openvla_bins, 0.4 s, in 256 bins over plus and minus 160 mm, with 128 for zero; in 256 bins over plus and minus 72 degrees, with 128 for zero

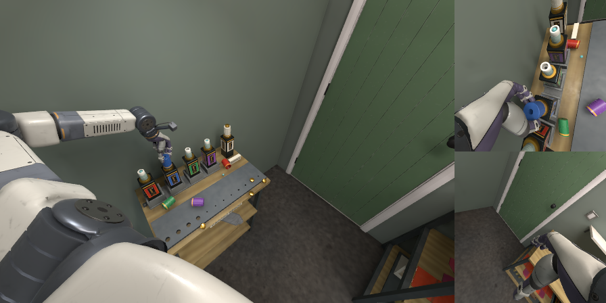R 586 271 257, 0 72 69, 53 -59 61, 96, tips 15 -12 123, 21 106 124, 4 106 125, -13 107 122, -28 104 102. L -284 29 735, -3 93 38, -6 38 -92, 35, tips 15 -21 124, 24 -71 125, 6 -71 125, -10 -41 57, -21 -40 52. Base. Head 32 44. Camera 766, 0 -72 -69

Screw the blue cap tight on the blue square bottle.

128 128 128 128 128 128 255 128 128 128 128 128 128 128 128 128 128 128 128 128 128 128 129 128 129 128 189 187 54 128 128 128 128 128 128 128 128 128 128 128 128 128 128 128 128 128 128 128 128
